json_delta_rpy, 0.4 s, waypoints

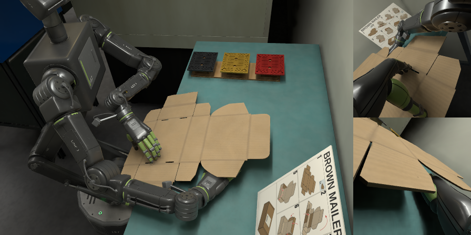R 563 -375 805, 27 36 -89, 53 72 45, 28, tips 56 104 74, 27 140 101, 4 154 102, -18 145 97, -39 121 88. L 297 -266 857, 18 -21 -96, -66 70 -27, 96, tips 15 13 123, 21 -106 124, 4 -107 125, -13 -107 122, -28 -104 102. Base. Camera 539 -938 1690, -10 71 -69, 99 4 -11

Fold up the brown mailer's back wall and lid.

{"right": {"position": {"x": 0.0, "y": -0.1, "z": -0.2}, "grip": 0.29, "thumb": {"thumb_x": 0.1, "thumb_y": 0.2, "thumb_z": 0.4}, "index": {"index_x": 0.3, "index_y": 2.7, "index_z": -3.6}, "middle": {"middle_x": 0.0, "middle_y": -0.5, "middle_z": 0.4}, "ring": {"ring_x": 0.1, "ring_y": 0.1, "ring_z": -0.2}, "little": {"little_x": -0.4, "little_y": 2.3, "little_z": -3.1}}, "left": {"position": {"x": 5.3, "y": 5.0, "z": 31.8}, "rotation": {"roll": 0.5, "pitch": 0.4, "yaw": -2.5}, "thumb": {"thumb_x": 0.7, "thumb_y": -0.2, "thumb_z": 0.1}, "index": {"index_x": 0.0, "index_y": -0.9, "index_z": -0.7}, "middle": {"middle_x": 0.0, "middle_y": 0.8, "middle_z": 0.4}, "little": {"little_x": 0.0, "little_y": 0.1, "little_z": 0.0}}}
